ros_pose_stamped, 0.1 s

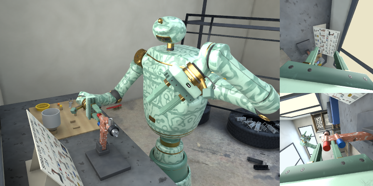R 464 -1 216, 1 100 0, 3 0 -100, 32. L 439 402 434, 62 -35 -71, 70 -18 70, 52. Base. Camera 805 868 708, -51 -78 -37, -85 53 4
right_pose: {position: {x: 0.4639, y: -0.0010, z: 0.2156}, orientation: {x: -0.707, y: -0.006, z: -0.015, w: 0.707}}
right_gripper: {position: 0.0320}
left_pose: {position: {x: 0.4386, y: 0.4018, z: 0.4343}, orientation: {x: 0.751, y: 0.538, z: 0.161, w: 0.348}}
left_gripper: {position: 0.0517}
base: {forward: 0.0000, left: 0.0000, turn_left: 0.000}

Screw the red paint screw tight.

right_pose: {position: {x: 0.4632, y: -0.0005, z: 0.2160}, orientation: {x: -0.687, y: -0.160, z: -0.168, w: 0.688}}
left_pose: {position: {x: 0.4387, y: 0.4020, z: 0.4345}, orientation: {x: 0.751, y: 0.538, z: 0.161, w: 0.348}}
base: {forward: 0.0000, left: -0.0001, turn_left: 0.000}
